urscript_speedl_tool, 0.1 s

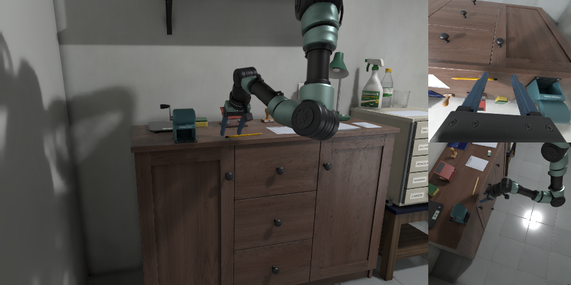R 59 228 1058, -15 81 56, -97 -1 -24, 52. Camera 637, 0 25 97, 100 1 0

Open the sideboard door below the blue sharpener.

speedl(in_tool([0.003, -0.007, 0.004, 0.00, 0.00, 0.00]), a=5)
rq_move(89)
